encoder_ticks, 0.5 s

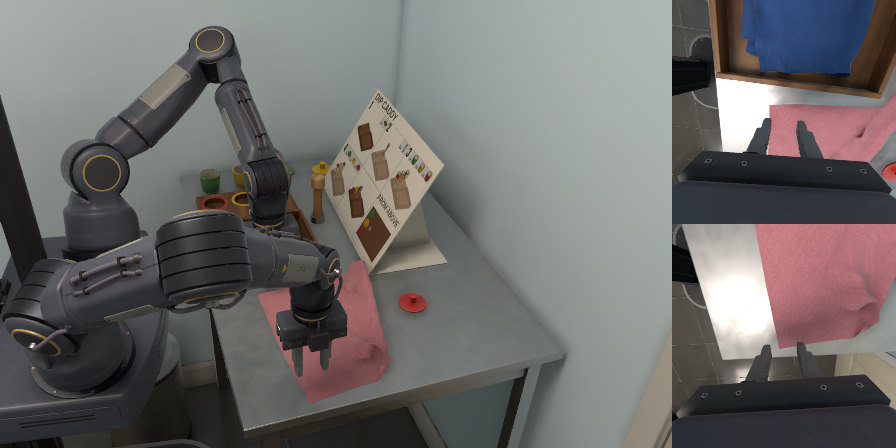R joints 22 46 37 110 -61 54 -46, 433 -164 68, -1 0 -100, 99 17 -1, 36. L joints 23 52 49 118 -71 61 -6, 386 106 69, 0 0 -100, 98 18 0, 36. Torso joints 574. Base. Camera 323 -946 900, 15 81 -56, 98 -17 2
2304,2568,2468,3298,1353,2663,1523,36,2306,2642,2607,3386,1237,2740,1978,36,574,0,0,2048

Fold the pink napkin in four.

2289,2659,2406,3263,1268,2608,1526,36,2272,2734,2526,3367,1134,2693,2071,36,574,0,0,2048
